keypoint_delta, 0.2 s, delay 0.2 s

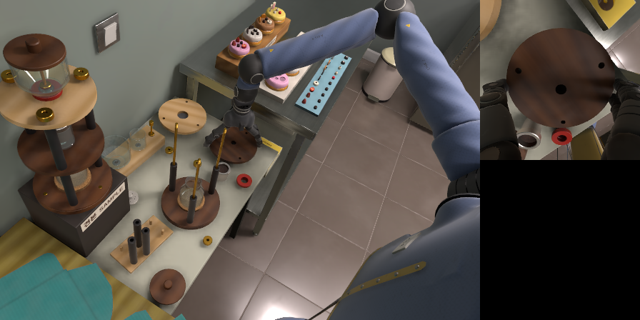R 165 1037 914, 1 100 0, 98 -1 20, 152, tips 0 -101 171, 15 103 171, -15 103 171. Camera 1816, 14 77 62, 98 -18 0

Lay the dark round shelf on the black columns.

R498467497t500519508i500485507m500485507
